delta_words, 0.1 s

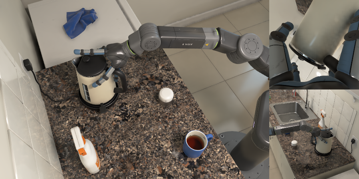R -179 790 589, -83 54 -11, 9 -6 -99, 143, tips 0 -79 147, 113 0 131, 0 79 147, -110 0 133. Camera 976, -3 85 53, 100 3 0

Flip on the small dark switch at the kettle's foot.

R right 5 up 20 away 1 open 1t500499500i502500498m500500500r497500498
